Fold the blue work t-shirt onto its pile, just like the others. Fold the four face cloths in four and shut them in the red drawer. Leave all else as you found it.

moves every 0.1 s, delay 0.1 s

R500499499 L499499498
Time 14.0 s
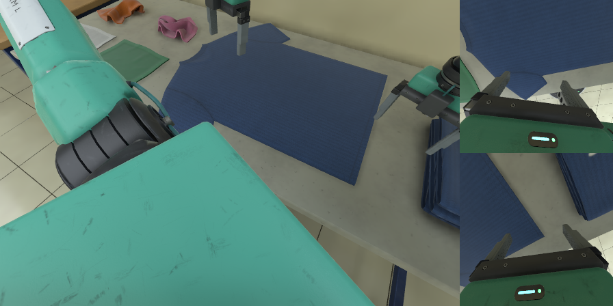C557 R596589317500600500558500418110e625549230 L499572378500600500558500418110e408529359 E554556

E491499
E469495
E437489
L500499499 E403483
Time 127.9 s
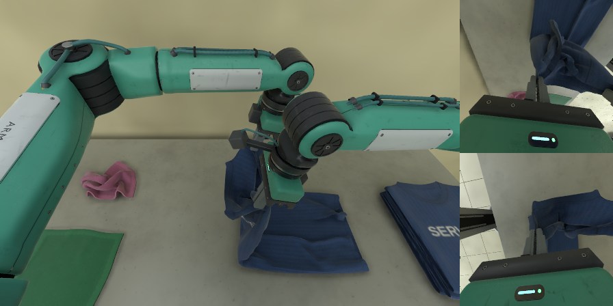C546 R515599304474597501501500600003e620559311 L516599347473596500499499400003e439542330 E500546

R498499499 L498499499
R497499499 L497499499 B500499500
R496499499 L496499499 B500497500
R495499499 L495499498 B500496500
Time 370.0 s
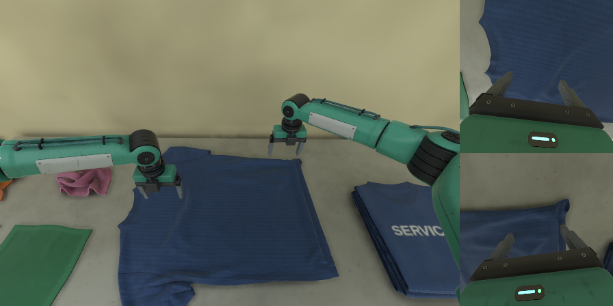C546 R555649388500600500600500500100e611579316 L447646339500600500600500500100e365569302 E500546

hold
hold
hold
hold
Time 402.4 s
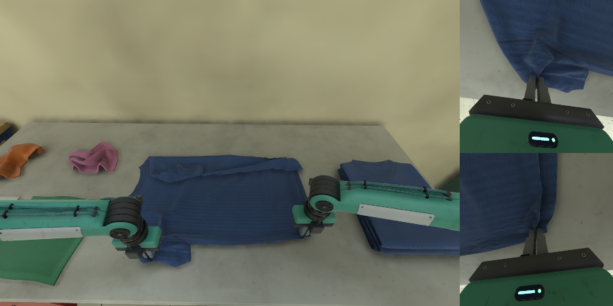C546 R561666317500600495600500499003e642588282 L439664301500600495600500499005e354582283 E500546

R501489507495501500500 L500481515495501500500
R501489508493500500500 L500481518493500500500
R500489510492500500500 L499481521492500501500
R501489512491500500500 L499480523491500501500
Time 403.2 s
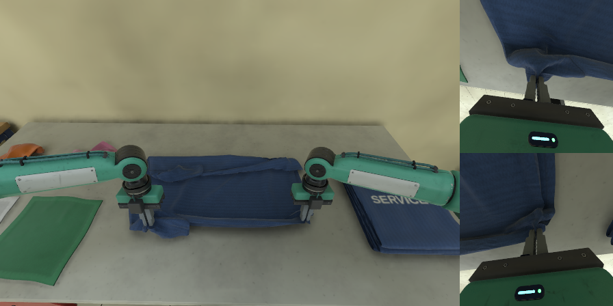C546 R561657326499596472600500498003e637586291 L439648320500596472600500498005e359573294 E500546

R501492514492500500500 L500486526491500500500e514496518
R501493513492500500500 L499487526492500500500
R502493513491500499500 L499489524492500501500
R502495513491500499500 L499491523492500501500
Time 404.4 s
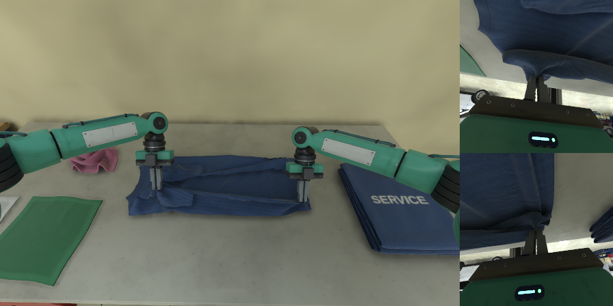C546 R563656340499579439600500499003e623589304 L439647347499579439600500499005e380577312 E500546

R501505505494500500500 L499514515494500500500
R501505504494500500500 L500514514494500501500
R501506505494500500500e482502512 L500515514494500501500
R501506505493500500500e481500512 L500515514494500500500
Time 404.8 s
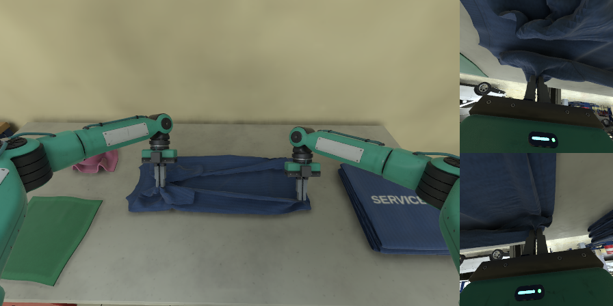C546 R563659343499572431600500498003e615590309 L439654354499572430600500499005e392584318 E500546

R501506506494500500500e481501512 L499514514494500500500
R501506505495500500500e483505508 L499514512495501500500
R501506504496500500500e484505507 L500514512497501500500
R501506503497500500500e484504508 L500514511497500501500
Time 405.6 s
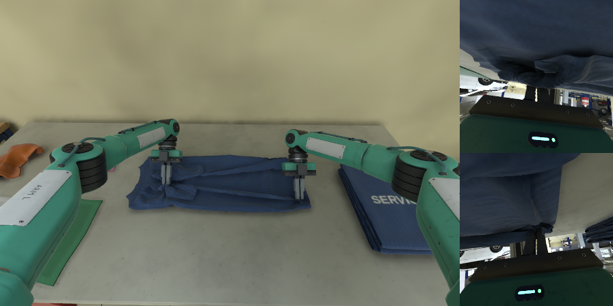C546 R564664347499564423600500498003e606591314 L438664363499563423600500499005e414592323 E500546

hold
hold
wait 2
R500500501500500500510 L499499500501500500510
R500500504500500500517 L498498502501500500516
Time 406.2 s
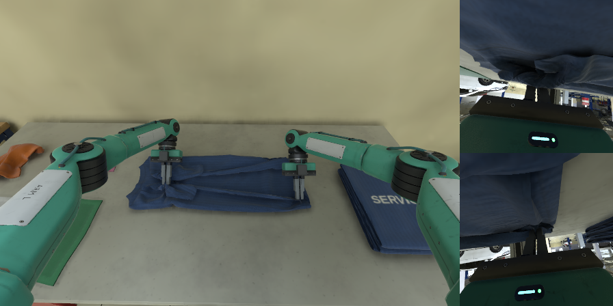C546 R564664347499564423600500498003e606591314 L438664364499564423600500499012e414592324 E500546

R501500505501500500500 L498498503
R503499505502500500512 L498498502502500500512
R506499504503500500500 L498498501503500500500
R506499503503500500513 L497498501504500500513
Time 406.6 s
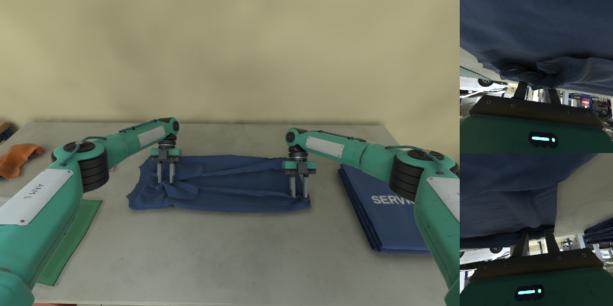C546 R565664349499566425600500498033e605591314 L438663365499566424600500499033e414591323 E500546

R505499503 L498498502504500499500
R504498505503500501500 L499498503504500499500
R502496507507500501500 L499495505506500500500
R501492508510500500500 L500491506510500500500
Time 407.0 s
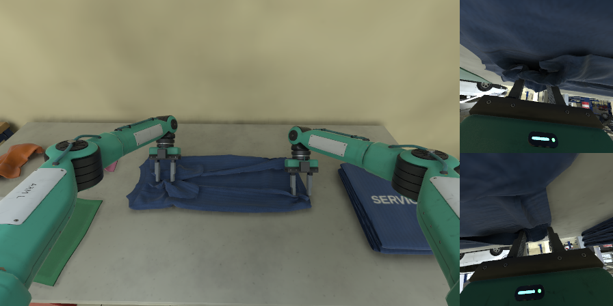C546 R567664351498569427600501498046e606590314 L437663367499569428600499498046e412590323 E500546

R500486508512500499500 L500486506512500500500e480482499
R499481509512500500500 L500483507512499500500
R500480508512500500500 L500482507512499500500
R500482506512499501500 L501482507512500499500
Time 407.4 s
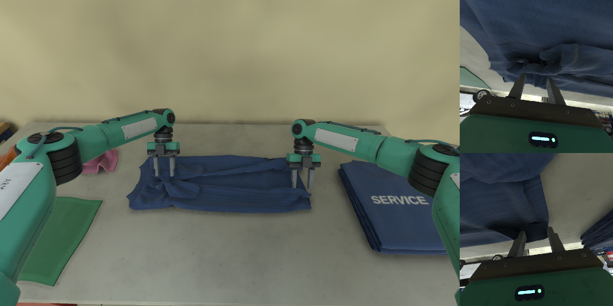C546 R567658356499581441600500498046e614584312 L437657371499582442600500499046e401582322 E500546

R500484502512494502500 L502484505512504498500
R498485497511488503500 L502486504511508498500
R497485493510485504500 L504487503511510497500
R496486491510485505500e514489492 L506486503511510497500
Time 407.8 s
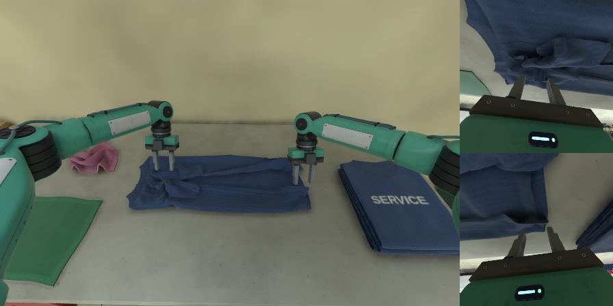C546 R566652356502589454599503510046e619580309 L438652373497589454600498491046e395577320 E500546

R494486488510485505500e514488492 L508487502511510497500
R492486484510485505500 L510487502510510497500
R492487480510485504500 L512488502510510497500
R491487478511486504500 L513488502511510497500
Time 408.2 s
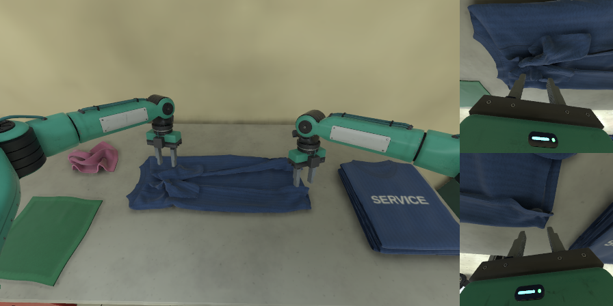C546 R563646349505595470594506535046e628574304 L443646374496596471597496474046e389572318 E500546

R489487474510485505500 L514488501511510497500e495491498
R488487472510485505500 L515488500511510497500e496490499
R488488469510485505500 L517489500511510497500
R487489465510486504500 L518489501511509497500
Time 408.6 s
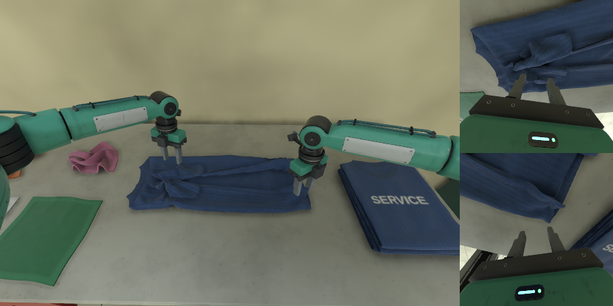C546 R559642340504599485585505553046e633572299 L448642375497599485592497462046e387569318 E500546

R486488462510485504500 L520489500510509496500
R486490462510486504500e510497488 L519491499510509497500
R491493475506491503500e507498492 L512494499506506498500
Re502498498
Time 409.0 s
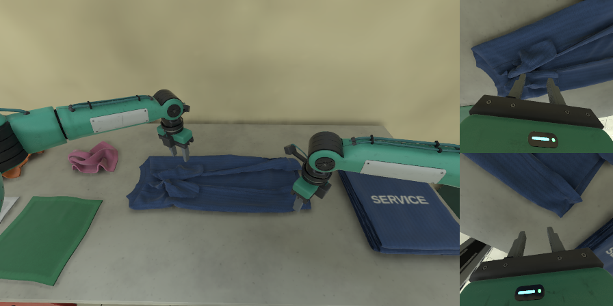C546 R554638325500600500572500569046e639571293 L456638375500600500586500450046e385567317 E500546

hold
R499500500 L499501500500500500500
B500499500
B505493500
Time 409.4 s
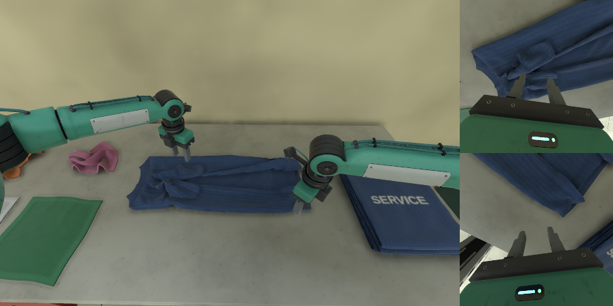C546 R553638324500600500572500570046e640571292 L456639375500600500586500449046e385567317 E500546

L500498498 B512482499
B521469499
B528458499
B532452499
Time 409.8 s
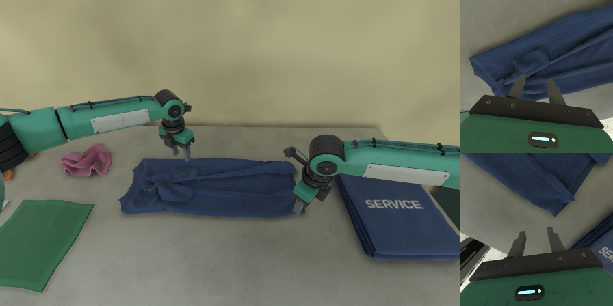C546 R554638325500600500572500570046e641571293 L457638376501600500586500449046e387567318 E500546

B532451499
B530455499
B525463499
B517474499
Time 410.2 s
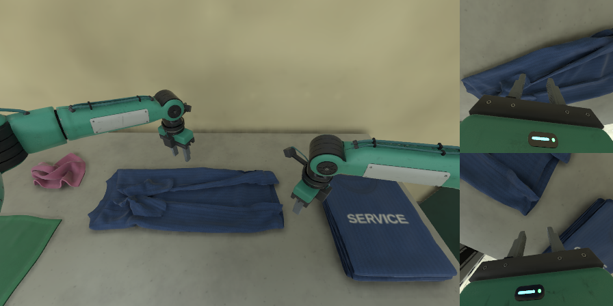C546 R553638324499600500572501570046e636571290 L456638375500600500586500449046e382567315 E500546

B508487499
hold
hold
hold
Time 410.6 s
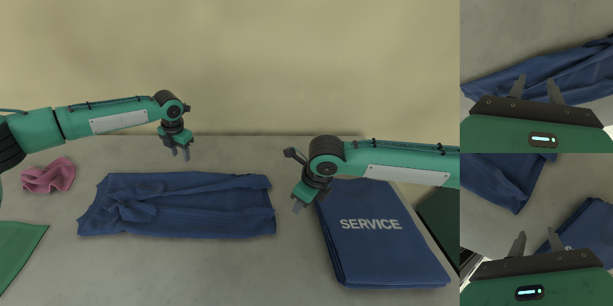C546 R553638324500600500572500570046e639571292 L456638375500600500586500449046e384567316 E500546

hold
hold
hold
hold
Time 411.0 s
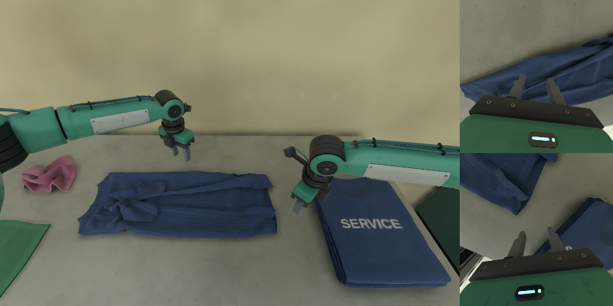C546 R553638324500600500572501570046e639571292 L456638375500600500586500449046e385567317 E500546

hold
hold
hold
R495500497500495500500 L522500499500506500500
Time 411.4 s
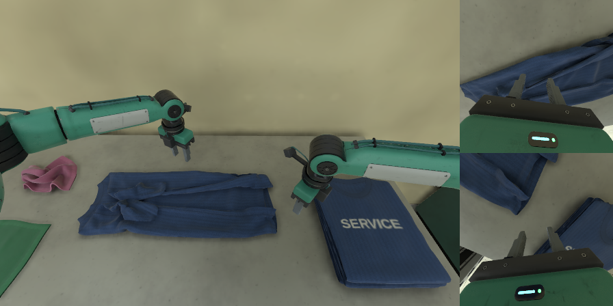C546 R553638324500600500572500570046e640571292 L456638375500600500586500449046e385567317 E500546

R490500495500490500500 L544500498500512500500
R489501495500488500500 L554501498500516500500
R489502495500488500500 L552501498500516500500e540502518
R488503495500488500500 L549502498500515500500e540500516
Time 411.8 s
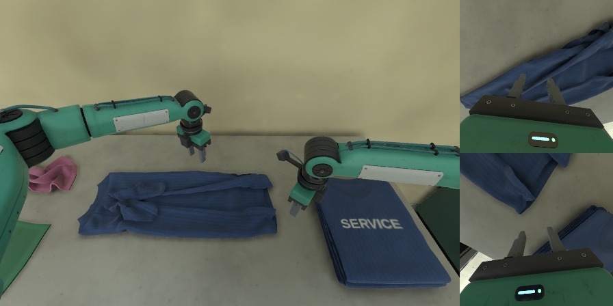C546 R550638323500600500562500579046e638571294 L473639375500600500576500435046e395569322 E500546

R489503495500488500503 L546502498501515500503
R489503495500488500500 L544503498501516500500
R490504495501488500500 L542504498500516500500
R490506496501488500500 L540505498500515500500
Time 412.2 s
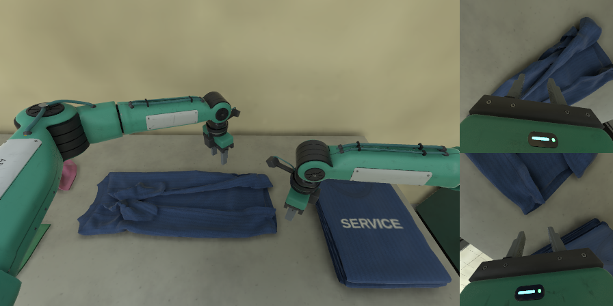C546 R545640321500600499547500588049e634572298 L492640375500600500560500420049e411569328 E500546

R490507496500488500500 L537506499500515499500
R491507496500488500500 L535506499501515499500e534506504
R491507496500488500500 L533507499501515499500e533503503
R492508497500488500500 L530507498501515500500
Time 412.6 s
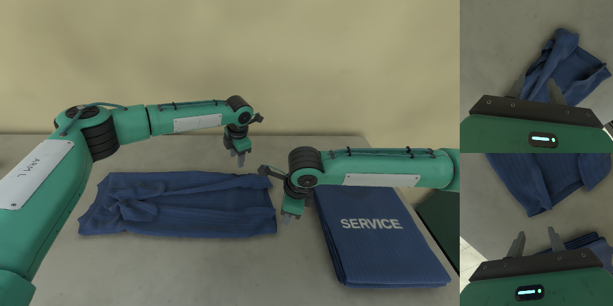C546 R541644320500600500529500596049e631575301 L510644374500600500538500408049e429572330 E500546

R492508497500488500500 L528508498500515500500
R492508498500488500500 L526508499500515500500
R492509498500488500500 L524508499500516500500
R493510498500488500500 L521508499501516499500
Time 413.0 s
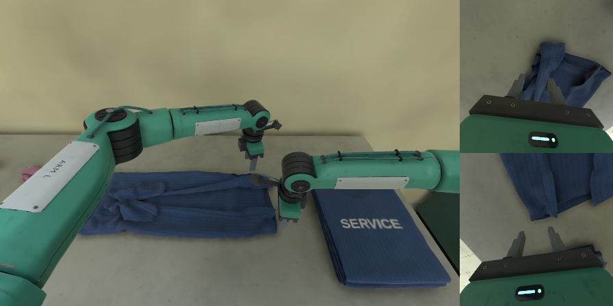C546 R538647320500600500513500599049e628576303 L520647374500600500520500402049e438574330 E500546

R494510498500489500500 L518509499501514499500
R494512498501493500500e494505504 L516512499500509500500
R494515499e494505504 L515514499
R495519499 L513518498
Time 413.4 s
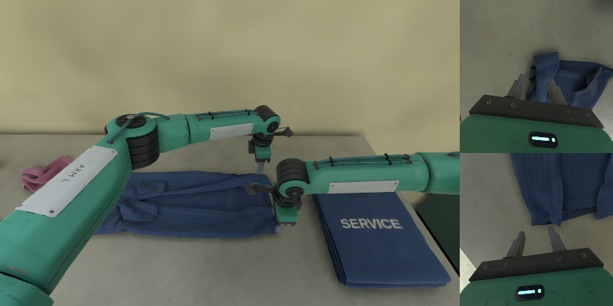C546 R536653319500600500501500600049e625579305 L529653374500600499503499400049e450578329 E500546

R495521499500500500500 L512521498
R495524498 L510524499
R496523499 L507523499
R498515499 L503515499
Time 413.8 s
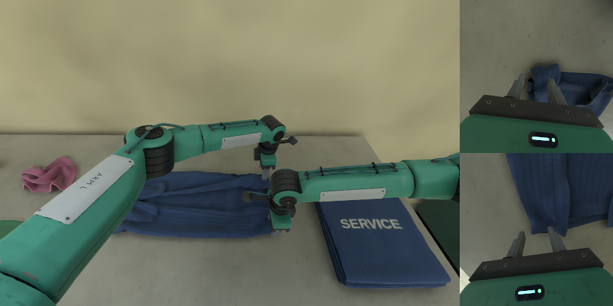C546 R534663319500600500501500600049e622584305 L533663374500600499503499400049e457584326 E500546

hold
hold
hold
hold
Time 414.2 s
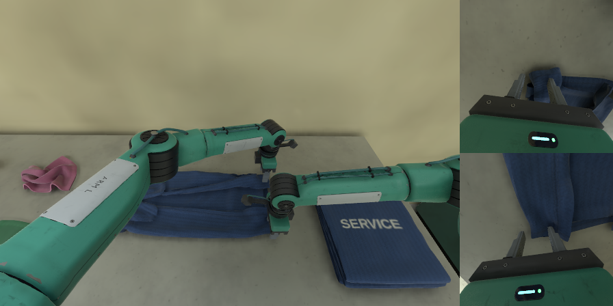C546 R534665319500600500501500600049e622585305 L533664374500600500503500400049e458585326 E500546

hold
hold
L498498499
hold
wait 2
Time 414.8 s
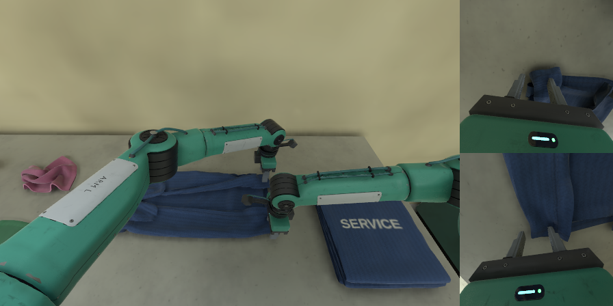C546 R534665319500600500501500600049e622585305 L533664374500600500503500400049e457585326 E500546

L499500499
R499502499 L499502499
R499504499 L499504499
R499504499 L499504499
R499503499 L499503498
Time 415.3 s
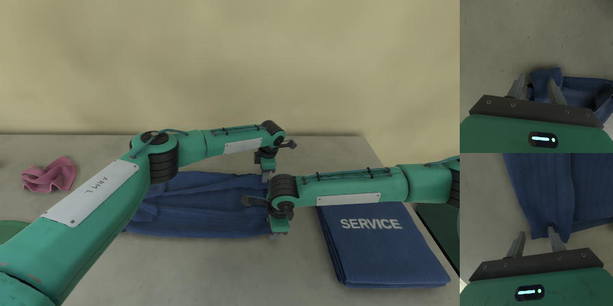C546 R534666319500600500501500600049e622586305 L533666374500600500503500400049e458586325 E500546

R499503499 L499503498
R499502499 L499503499
R499502499 L499503499
R499502499 L499502499
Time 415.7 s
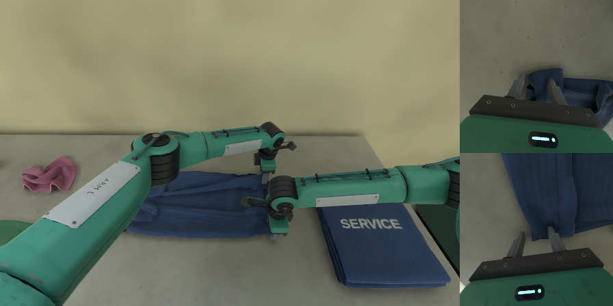C546 R534667319500600500501500600049e622586305 L533667374500600500503500400049e458587325 E500546

L499502499
R499501499 L499502499
R499502499 L499502498
hold
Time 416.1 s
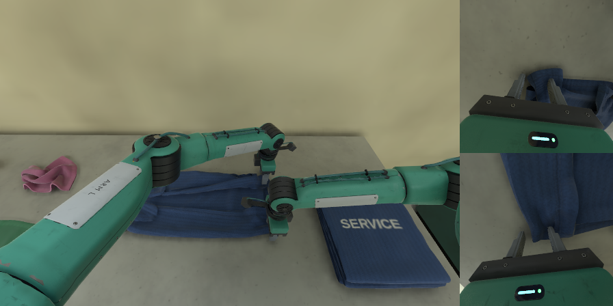C546 R534668320500600500501500600049e622587305 L533668374500600500503500400049e459588325 E500546

R500502499 L499501499
L499502499
L499502499
R499502499499500500494 L499502499501500499494
hold
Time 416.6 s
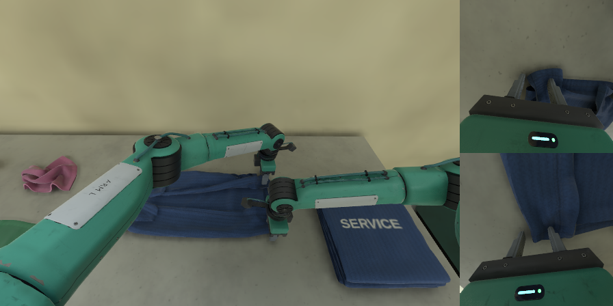C546 R534669320500600500501500600048e622587305 L533668375500600500503500400046e459588325 E500546

hold
hold
R500502499500500500493 L499502499500500500493
hold
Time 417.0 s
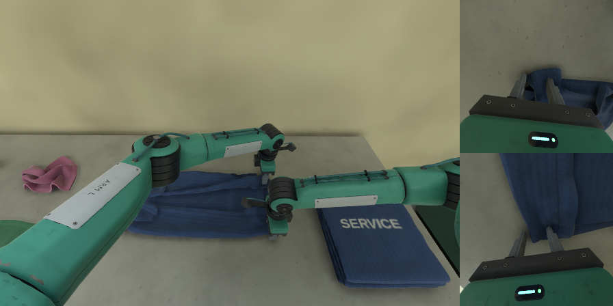C546 R534669320500600501501499600036e622587305 L533668374500600499503499400036e459588325 E500546

R500502500499500500492 L499502499501500500493
L499502498
R499502501499500500493 L498502498501500500492
L498502498
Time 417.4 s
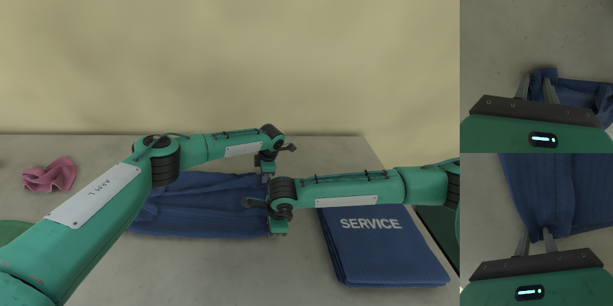C546 R534669321500600501501499600022e622587305 L534668374500600500503500400022e459588325 E500546

R500502501499500500493 L498502498500500500493
R500502501
R500502501500500500494 L499502498500500500493
R500502501 L499502497
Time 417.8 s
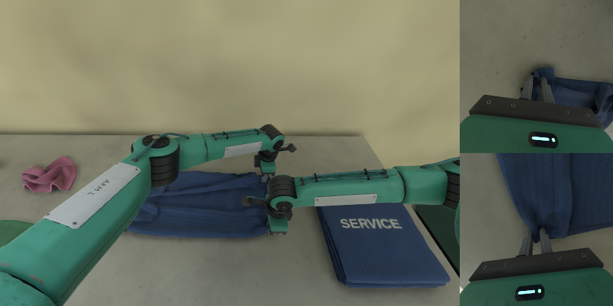C546 R534669321499600500500500600009e622587306 L533668373500600500503500400008e458588325 E500546

R500502501500500499495
R500502501499500499495
L498503498
R500502500500501500500
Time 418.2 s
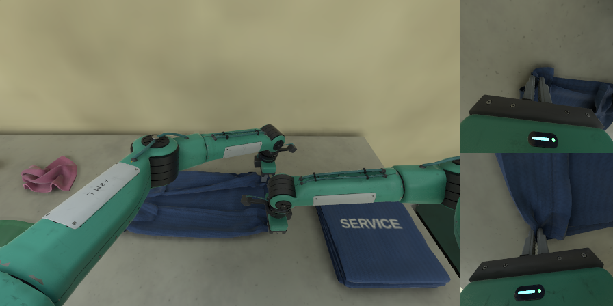C546 R534669322500600500500500600005e621587306 L533668373500600500503500400008e458588325 E500546

L499502498
hold
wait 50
R496497499 L495497498
R493491499 L492491498
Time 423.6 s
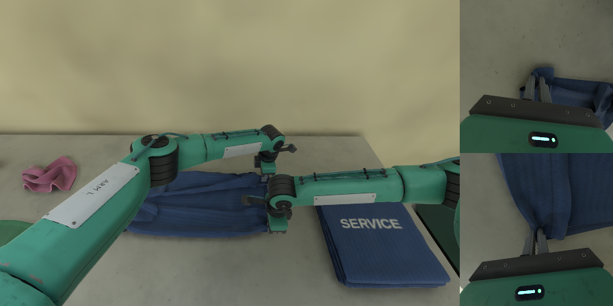C546 R534669322500600500501500600005e621587306 L533668373500600500503500400008e458588325 E500546

R489486499 L489486499500500500495
R488483499 L488483499
R487482498500499500500 L488481499501501500500
R487482498 L487481500
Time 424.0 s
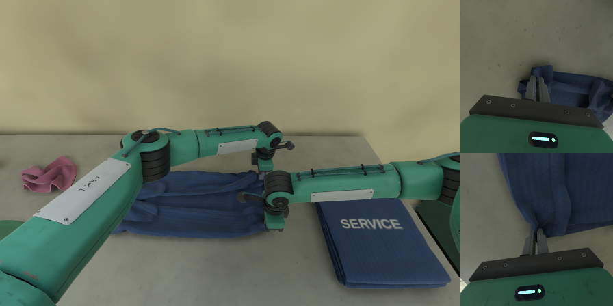C546 R531664321500600500501500600005e619586307 L530664372500600500503500400004e452585327 E500546

R486481499 L486482499
R484481500 L484481499
R483480499 L483480499500501500500
R482480499 L482479499e483487504
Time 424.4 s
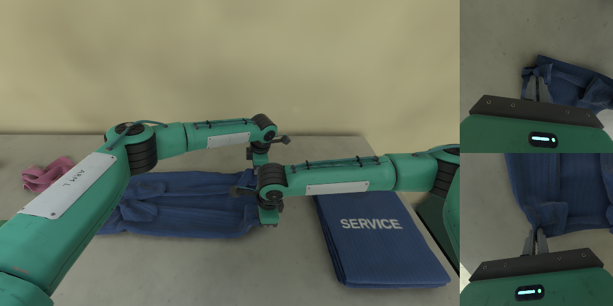C546 R524656321500600500500500600005e614583312 L524655372500600501502501400004e442580329 E500546

R480478500 L480479500
R478478499e481490513 L478477500
R476477499 L477477500
R475477500 L476476499500501500500
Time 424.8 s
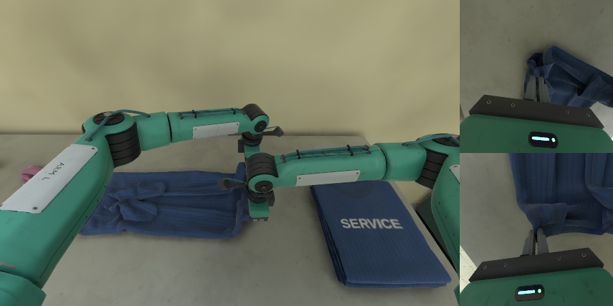C546 R516647321500600500500500600005e606579317 L515646373500600501501501400004e433574330 E500546

R475477499 L476477499
R476477499 L476477500
R476478499 L476478500
R476478499 L476478500
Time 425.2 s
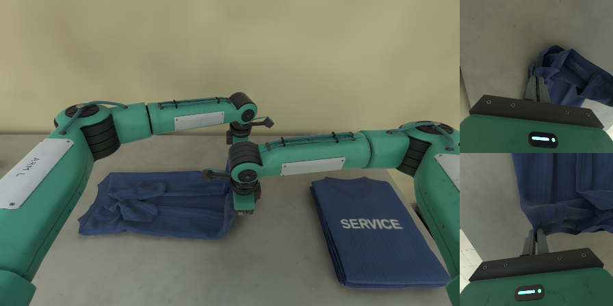C546 R506637321500600500500500600005e597575322 L506637373500600501500501400004e423570330 E500546

R476478499 L477478499
R476478499 L476479499e480486497
R476478500 L476478499
R476478499e475488507 L476478500
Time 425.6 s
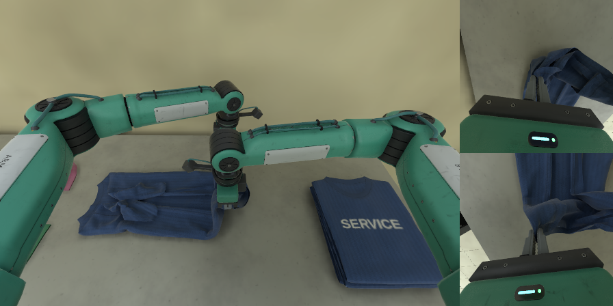C546 R498629322500600500500500600005e590572325 L497629373500600501500501400004e416565329 E500546

R475479499e476486507 L476478499
R475480499 L475480499
R476481499 L475481499
R476479500 L476479500
